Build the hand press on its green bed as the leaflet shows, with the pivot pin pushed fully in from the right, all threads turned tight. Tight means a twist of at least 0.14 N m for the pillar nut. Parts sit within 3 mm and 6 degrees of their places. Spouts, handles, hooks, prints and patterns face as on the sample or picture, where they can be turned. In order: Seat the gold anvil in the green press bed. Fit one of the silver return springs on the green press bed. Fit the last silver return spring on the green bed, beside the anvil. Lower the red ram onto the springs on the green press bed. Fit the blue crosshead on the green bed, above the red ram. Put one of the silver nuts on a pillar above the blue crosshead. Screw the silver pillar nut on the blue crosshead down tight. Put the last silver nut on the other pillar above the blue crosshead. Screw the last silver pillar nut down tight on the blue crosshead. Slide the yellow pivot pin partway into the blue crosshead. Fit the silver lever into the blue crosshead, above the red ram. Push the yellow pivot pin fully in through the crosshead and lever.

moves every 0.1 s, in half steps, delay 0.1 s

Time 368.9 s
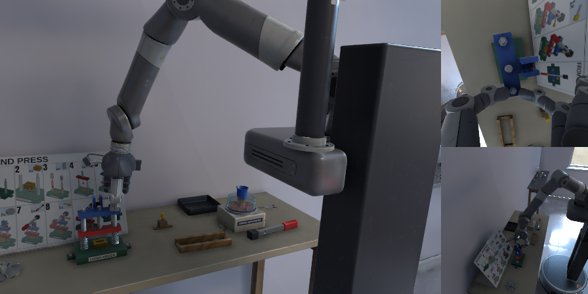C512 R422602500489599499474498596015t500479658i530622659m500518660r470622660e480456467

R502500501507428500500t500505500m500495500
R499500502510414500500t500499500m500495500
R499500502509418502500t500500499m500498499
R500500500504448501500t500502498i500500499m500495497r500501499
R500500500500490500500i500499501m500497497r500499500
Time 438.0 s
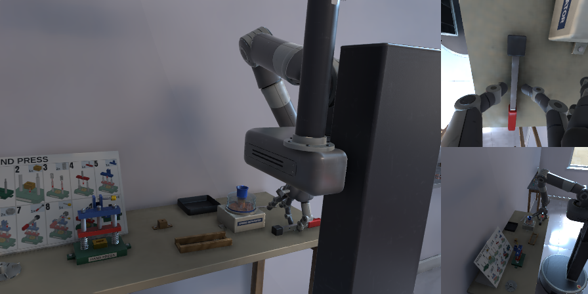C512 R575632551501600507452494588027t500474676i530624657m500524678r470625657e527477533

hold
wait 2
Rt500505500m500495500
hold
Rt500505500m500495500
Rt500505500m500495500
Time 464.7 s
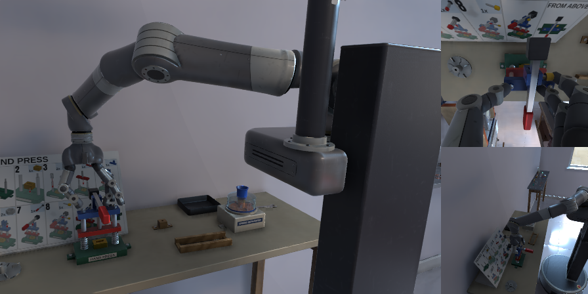C512 R403596490506599491590499544054t500480673i530579676m500557681r470597676e467491435

R487498490t500507502
Rt500506501
hold
hold
Rm500514497
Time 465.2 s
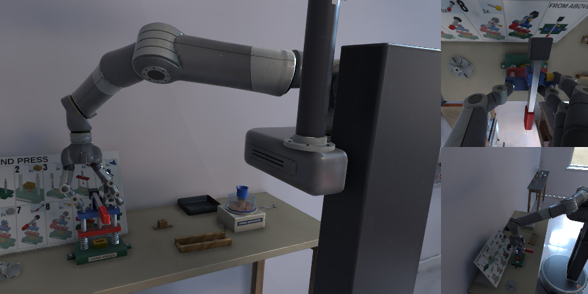C512 R402596490506599491590499544047t500487676i530579676m500557681r470597676e467491435

hold
hold
Rm500505499
hold
hold
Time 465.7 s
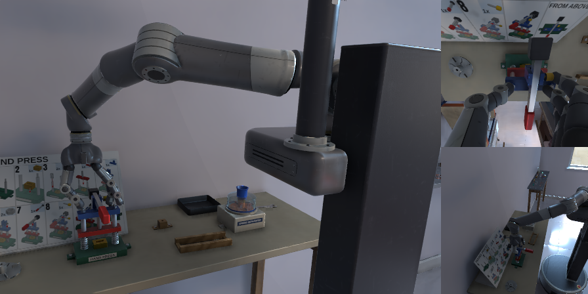C512 R402596490506599491590499544060t500487676i530579676m500570678r470597676e467491435

hold
R490498490
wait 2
R488498489
R486498489
R484498488
R482498487
R482498487
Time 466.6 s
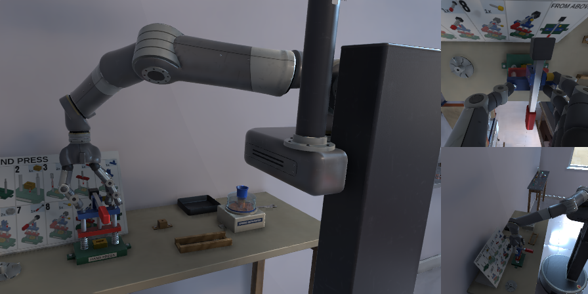C512 R401596490506599491590499544060t500487676i530579676m500571678r470597676e467491435

R484498488
R486498489
hold
hold
R486498489
R484498488
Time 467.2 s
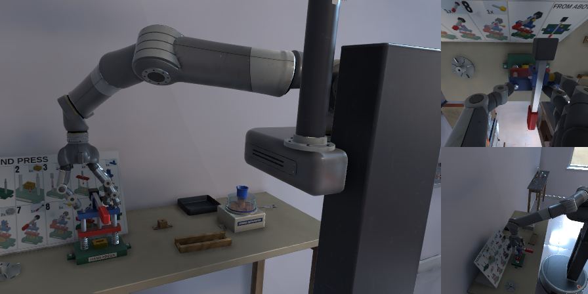C512 R400596489506599491590499544060t500487676i530582676m500571678r470597676e466492436

R484498488
R484498488
hold
hold
R492496491t500482501i500511500m500474500r500521487
R498496496t500459500i500546477m500482500
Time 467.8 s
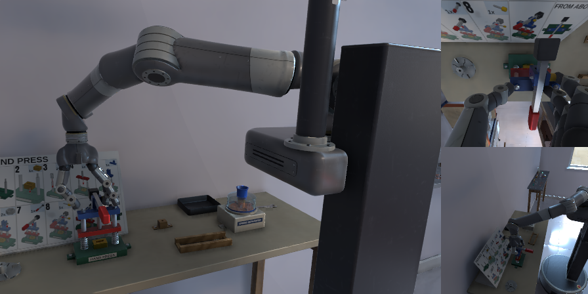C512 R400596489506599491590499544060t500487676i530583675m500571678r470597676e466492436

R506498499t500458501i500552468m500495500
R511498506500500500500t500455499i500534477m500507500r500513490
R511498508t500468498i500506495m500511500r500509493
R513498510i500496504
R516498509i500495504m500503499
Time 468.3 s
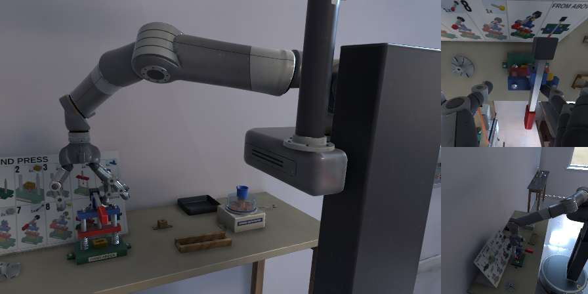C512 R401596490505599491589499545107t500437677i530630652m500568679r470622659e467490435

R516498509r500501499
R514492508501502498500i500500499m500499500e502500491
R512482507i500505496e503494490
R509470504i500505496
R506458502
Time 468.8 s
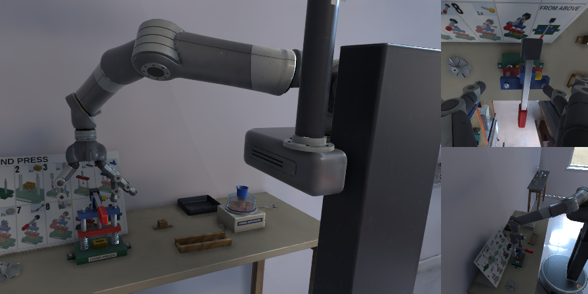C512 R405593492506599491590499544120t500428676i530622660m500571678r470625657e467487434

R503450500i500502498
R500444497
R500442493
R502440487
R505440484
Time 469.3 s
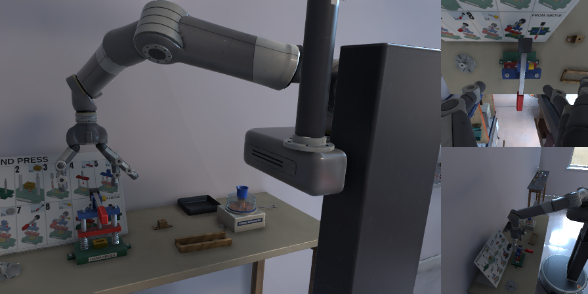C512 R406580492506599491590499544120t500427676i530625657m500571678r470625657e469479432

R507444483
R508456486
R504470491
R502484494
hold
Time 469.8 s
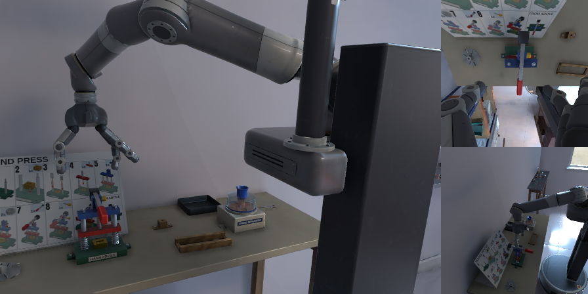C512 R407567488505599492590499544120t500427676i530625657m500571678r470625657e473470428

hold
hold
hold
R514514498e501508486
R528528493
R536538489
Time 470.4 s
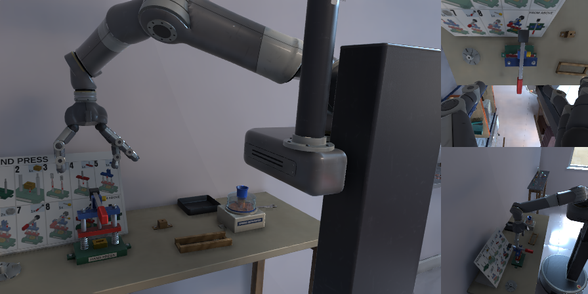C512 R409567487506599491590498544120t500427676i530625657m500571678r470625657e473471427

R540540493
R542544491
R543546489
R542546487
R540544490
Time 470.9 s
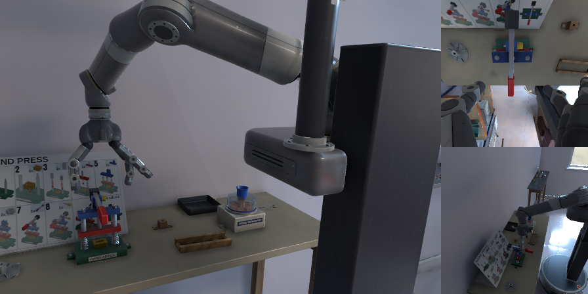C512 R421581484506599491590499544120t500427676i530625657m500571678r470625657e474472420

R536542492
R529540494
R521536498
R516532502e495518496
R513528502e495518496
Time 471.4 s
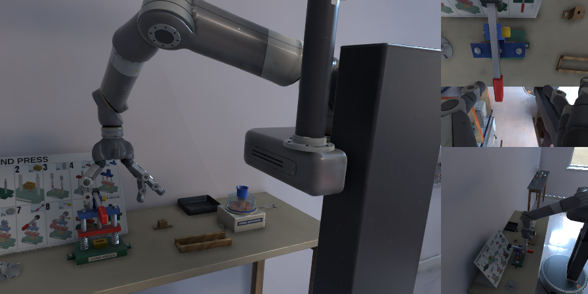C512 R428591482506599491590499544120t500427676i530625657m500571678r470625657e474474418

R513522502e497514498
R512514504
R511504506
R509500504
R508500503
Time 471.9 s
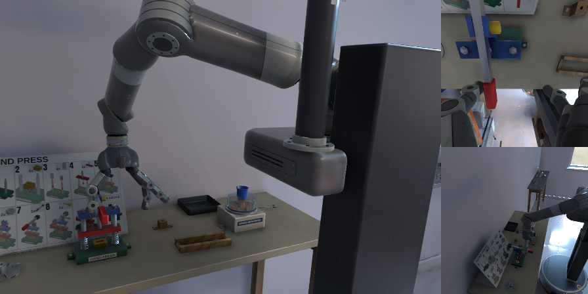C512 R431596483506599491590499544121t500427676i530625657m500571678r470625657e473477417

R506500502t500501500
R505500504
R505500504
hold
hold
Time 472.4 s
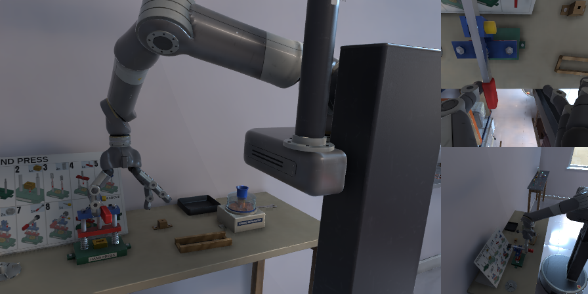C512 R433596484506599491590499544121t500426676i530625657m500571678r470625657e473477418

Rt500502501
R500498500
R492498497
R486496492
R484492491t500501500
R484484491
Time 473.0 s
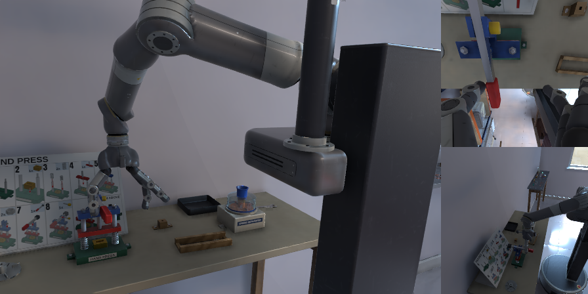C512 R431595483506599491590498544119t500428676i530625657m500571678r470625657e473477417

R488470493t500499500
R489456494
R488446499
R488440503
R488436506
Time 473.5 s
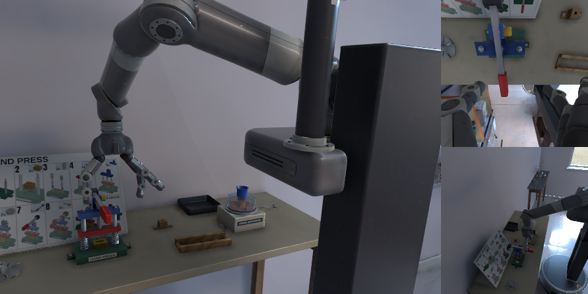C512 R427584482506599492590498544120t500427676i530625657m500571678r470625657e475472417

R487434508e509472504
R486434509e508476506
R487440508
R490454507
R494470505
